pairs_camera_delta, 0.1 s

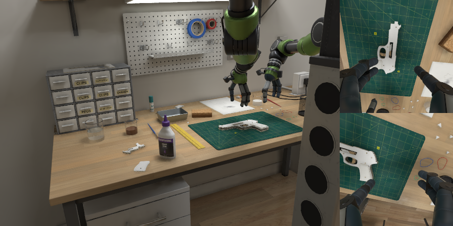R 494 -79 1285, 6 94 33, 73 -27 63, 93, tips 0 -55 145, 12 55 147, -12 55 147. L 327 -59 1258, 5 95 32, -36 -28 89, 77, tips 0 48 146, 12 -47 147, -12 -47 147. Base. Camera 491, -5 -95 -32

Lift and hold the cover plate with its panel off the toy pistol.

R: position x=+1 y=+30 z=+11 grip=+1 thumb thumb_x=+0 thumb_y=+0 thumb_z=+0 index index_x=+0 index_y=+0 index_z=+0 middle middle_x=+0 middle_y=+0 middle_z=+0 | L: position x=+2 y=+30 z=+11 grip=+1 thumb thumb_x=+0 thumb_y=+0 thumb_z=+0 index index_x=+0 index_y=+0 index_z=+0 middle middle_x=+0 middle_y=+0 middle_z=+0 | base forward=+0 left=+0 turn_left=+0.0
